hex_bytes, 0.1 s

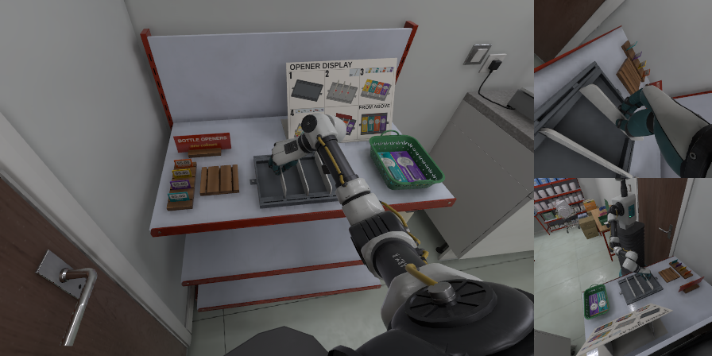R 50 581 594, -10 94 33, -99 -5 -16, 0, tips 15 41 124, 24 54 125, 6 54 125, -10 42 56, -22 42 51. Base. Head -29 45. Camera 1480, 1 72 69, 100 -1 0

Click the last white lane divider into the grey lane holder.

80380B813800800800FFF800800800800800800800800800800800800800800800800800800800800
